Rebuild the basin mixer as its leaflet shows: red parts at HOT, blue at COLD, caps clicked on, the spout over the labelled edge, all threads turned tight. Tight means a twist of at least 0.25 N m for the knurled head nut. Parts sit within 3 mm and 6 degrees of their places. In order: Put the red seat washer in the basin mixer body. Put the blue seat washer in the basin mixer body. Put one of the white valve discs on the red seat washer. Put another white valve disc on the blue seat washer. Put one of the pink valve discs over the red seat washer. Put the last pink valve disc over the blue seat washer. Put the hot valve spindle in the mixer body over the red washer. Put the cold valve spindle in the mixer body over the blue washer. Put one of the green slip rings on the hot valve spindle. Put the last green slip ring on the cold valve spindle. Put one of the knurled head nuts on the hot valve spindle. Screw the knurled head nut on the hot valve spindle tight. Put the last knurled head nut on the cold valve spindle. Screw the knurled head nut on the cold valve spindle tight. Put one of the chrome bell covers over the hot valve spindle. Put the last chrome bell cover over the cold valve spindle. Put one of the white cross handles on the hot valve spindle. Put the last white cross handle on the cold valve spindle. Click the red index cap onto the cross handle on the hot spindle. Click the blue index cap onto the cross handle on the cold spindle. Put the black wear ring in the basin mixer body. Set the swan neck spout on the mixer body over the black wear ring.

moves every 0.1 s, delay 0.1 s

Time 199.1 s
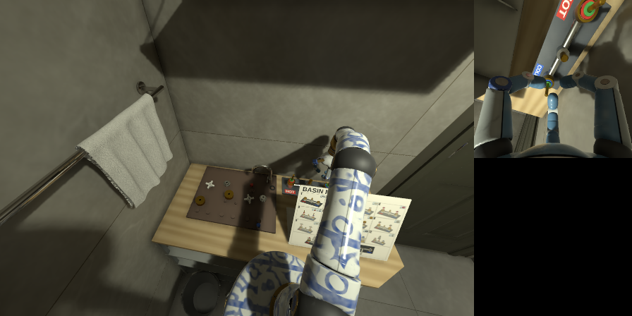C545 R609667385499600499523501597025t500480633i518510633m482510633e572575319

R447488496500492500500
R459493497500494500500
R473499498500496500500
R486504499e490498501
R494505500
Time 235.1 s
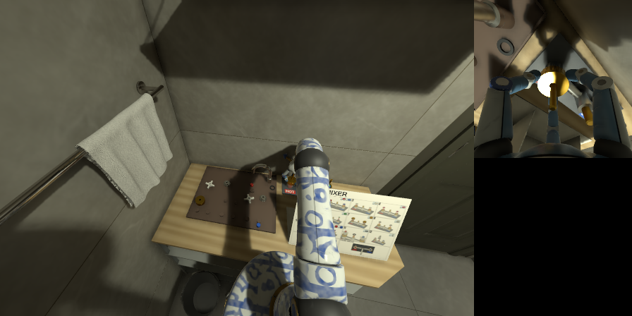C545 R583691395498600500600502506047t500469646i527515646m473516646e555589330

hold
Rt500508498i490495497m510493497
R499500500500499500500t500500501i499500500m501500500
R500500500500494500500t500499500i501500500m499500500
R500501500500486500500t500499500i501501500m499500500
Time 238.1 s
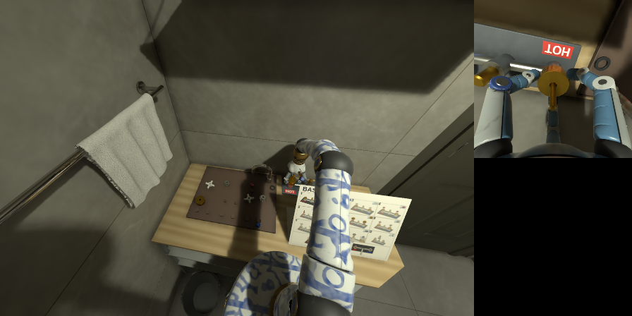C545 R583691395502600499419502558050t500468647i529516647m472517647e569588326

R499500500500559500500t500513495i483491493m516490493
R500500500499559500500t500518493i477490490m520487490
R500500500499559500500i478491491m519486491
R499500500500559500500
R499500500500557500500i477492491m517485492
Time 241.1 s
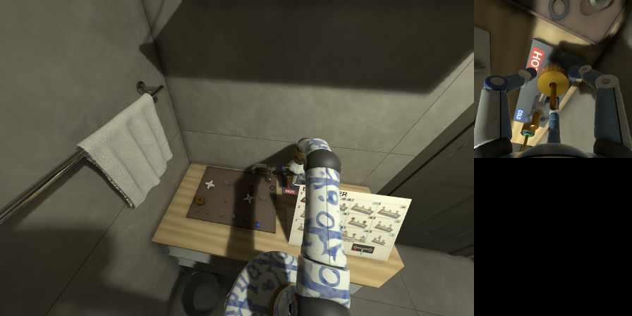C545 R583691395499600498532502595060t500462647i534517646m469520646e562589328

R500498500t500497500i502503500m496500500
R500491500t500492500i506505500m492503500
R500482500t500493500i506504500
R501469500
R498460500499499500500
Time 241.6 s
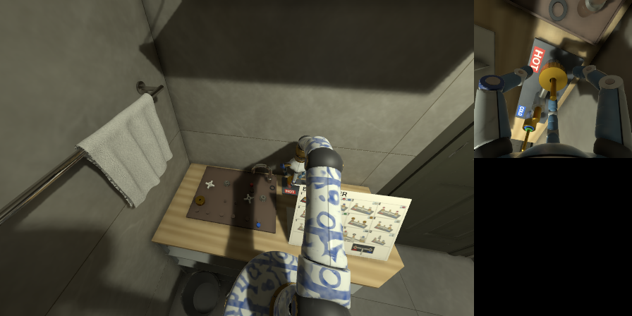C545 R583684395499600498532502595074t500455647i539522646m461522646e562584327

R486463497500495500500
R470473493500489500500
R454485488500484500500
R444495486500482500500
R440501486500481500500
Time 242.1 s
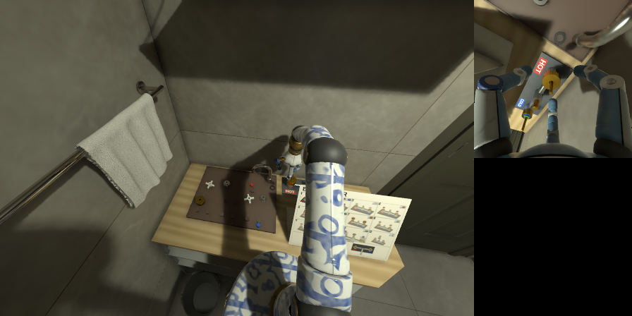C545 R566672391500600499511501599075t500455647i539523646m460523646e553571321

R439504486500481501500
R439506486499481501500
R439507486499482500500
R440508487500482500500
R440509487500482501500
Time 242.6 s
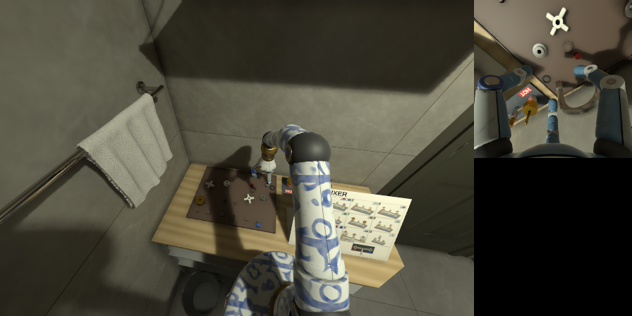C545 R536675385500600499480501598075t500454647i539523646m460523646e542567318

R440509487500482501500
R439510487500483500500
R440510488501483500500
R440511488501483501500
R440511488500484501500
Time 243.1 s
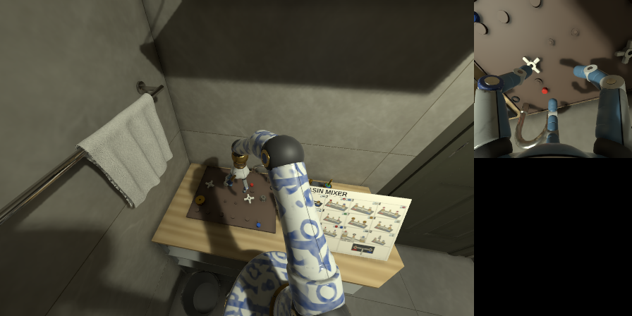C545 R504680379500600499450501586075t500455647i539523646m460523646e528568318

R440511488500484500500
R440512488500484500500
R440513488501484501500
R441514489501484501500
R443514489501485500500
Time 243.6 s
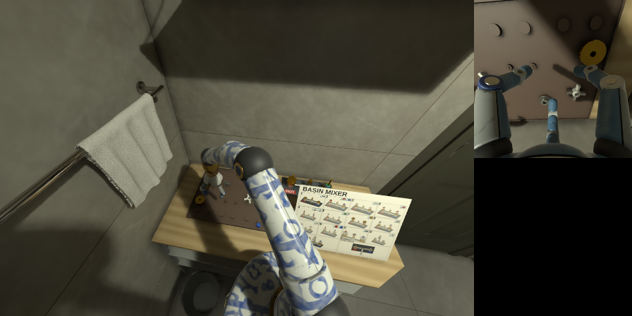C545 R471687373500600500426501568075t500454647i539523646m460523646e512577318

R454514492501488500500
R467513494500491501500
R483510497500495501500
R493507499
R498503500
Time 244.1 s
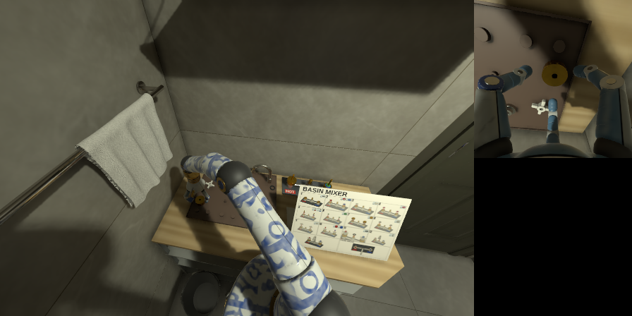C545 R453693370501600500416501554075t500454647i539523646m460523646e500590318

hold
hold
hold
hold
hold
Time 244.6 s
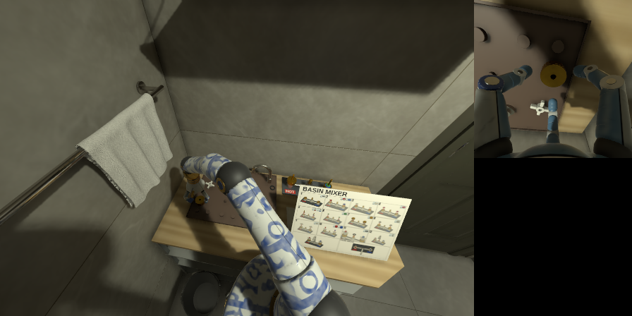C545 R453694370500600500416500554075t500454647i539523646m460523646e500590318

R500508501500497500500t500503500i498499500m502499500
R500516502500494500500t500505500i496498500m504498500
R500518502500495501500t500505500
R500514501500497501500t500505500i496498500m504498500
R500509500t500505500i496498500m504498500
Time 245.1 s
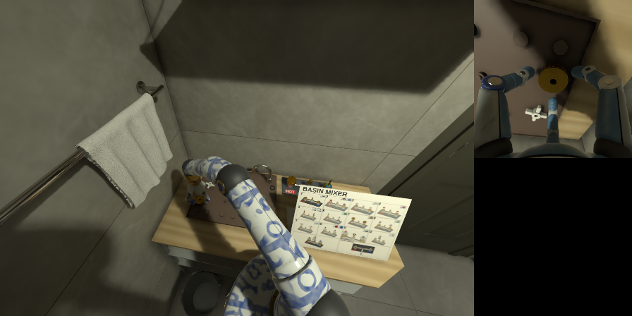C545 R453700370500600500413500549067t500459647i536521647m464521646e500594319

R499504500t500505500i496497500m504498500
R500502500t500505500i496497500m504498500
Rt500505500i496497500m504498500
Rt500505500i496498500m504497500
R500499500t500501500i496498500m504497500
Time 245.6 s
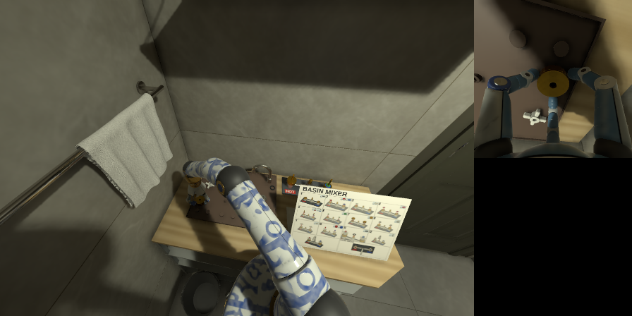C545 R453702371500600500412500548054t500467647i530517647m469518646e499596320

Ri499500500m504498500
Rm504498500
Rm504498500
Rt500507498i491495498m506496498
Rt500514496i483490494m514492495
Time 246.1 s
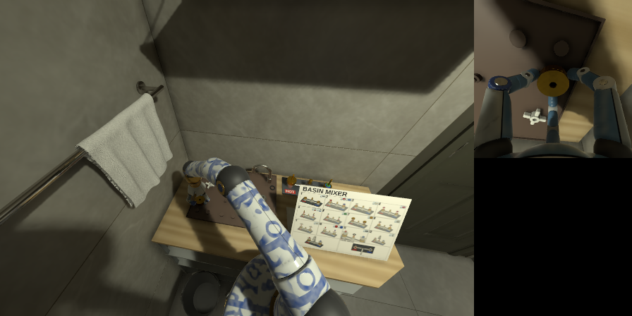C545 R452702371500600500412500548050t500467647i529517647m473515647e499596320

Rt500519493i478487490m520489490
Rm520489491
Rt500517494
hold
hold
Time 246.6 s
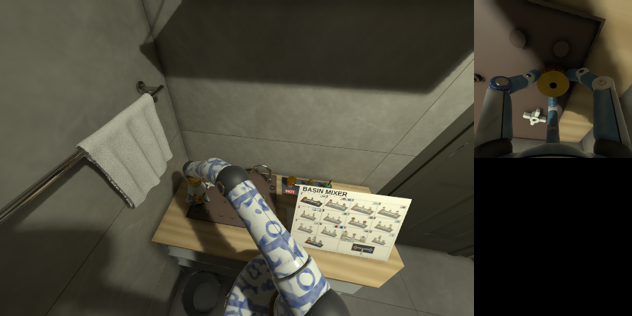C545 R452702371500600500412500548047t500469646i528516646m474515646e499596320

hold
hold
hold
R501498500
hold
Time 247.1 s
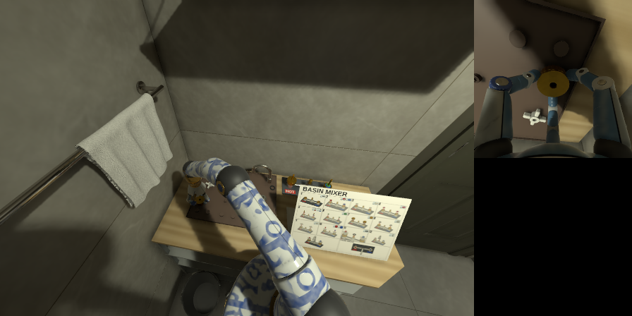C545 R453702371500600500412500548047t500469646i528516646m474515646e499596320

hold
hold
R500492500
R503485500500499500500
R513480501500497500500
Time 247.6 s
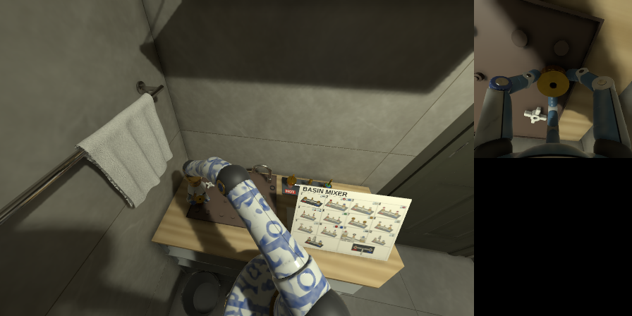C545 R453700371500600500412500548047t500469646i528516646m474515646e500595320

R524479502500495500500
R539479504500492500500
R551480505500490500500
R558482506500489500500
R559484506500488500500
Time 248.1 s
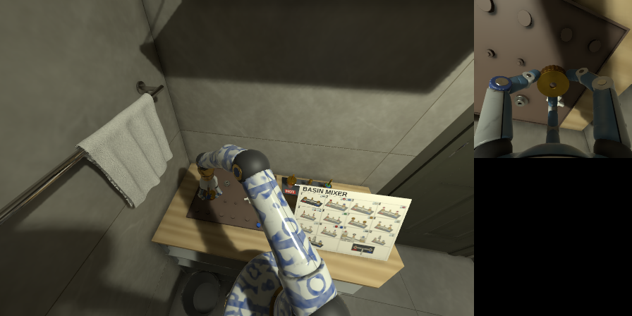C545 R475689373499600501406499534047t500469646i528516646m474515646e515578320

R559486506500488499500
R560488506499489499500
R560489506499489499500
R560489506500488500500
R560489506500488500500
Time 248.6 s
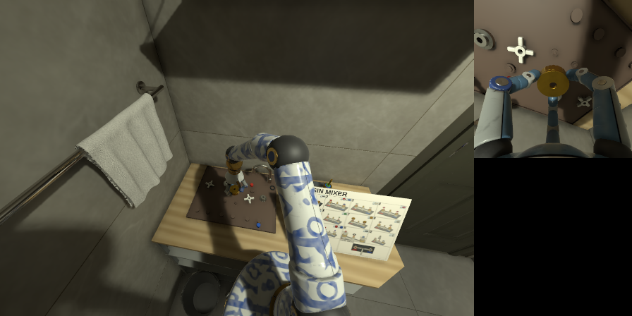C545 R507683375499600501401499513047t500469646i528516646m474515646e536568319

R560490506500489499500
R560491506499489499500
R559491506499488500500
R560491506500488500500
R560491506500489500500
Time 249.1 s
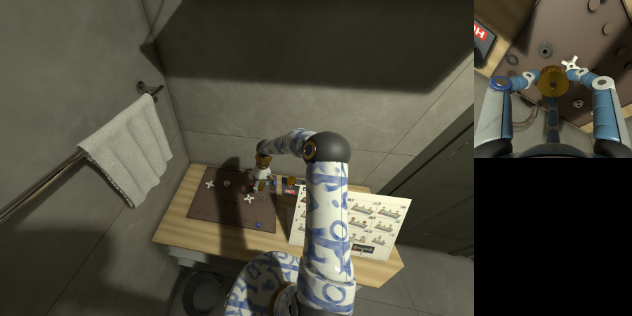C545 R535678377499600500400499493047t500469646i528516646m474515646e552565317

R560491506500489499500
R560492506500488499500
R560492506500488500500
R560492505500489500500
R560492505501489500500
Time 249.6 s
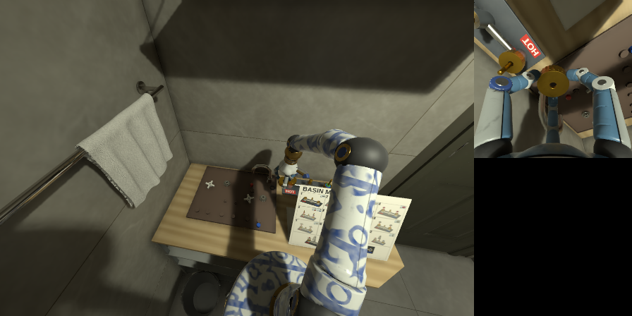C545 R571674380499600500405499470047t500469646i528516646m474515646e573567312

R560492506501488500500
R560492506500488499500
R560493506500489499500
R560493506500489500500
R560494505501489500500
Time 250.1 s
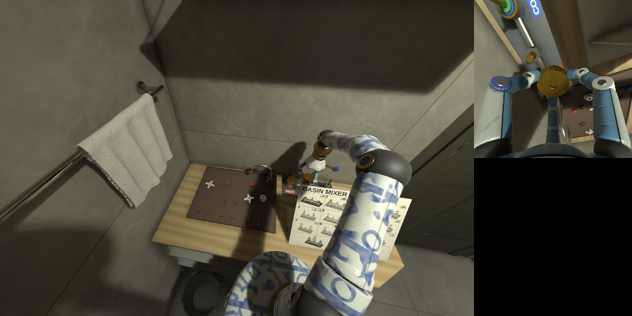C545 R603670383499600500413499450047t500469646i528516646m474515646e587576310

R560495506501489499500
R558495506501489499500
R548499504500491500500
R535502502500493499500t500516494i480487491m520490491
R519503502501496499500
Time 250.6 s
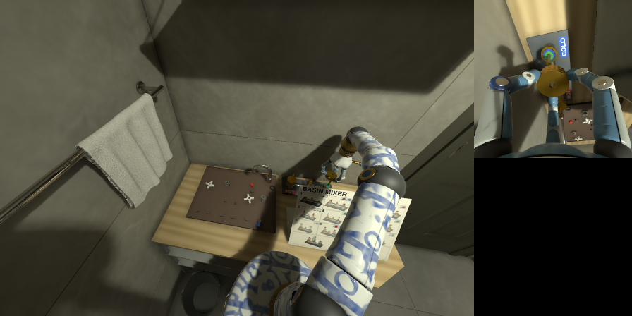C545 R630669385499600500424499436047t500469646i528516646m474515646e595592313

R508503502
R503502501
R501500501500500499500
hold
hold
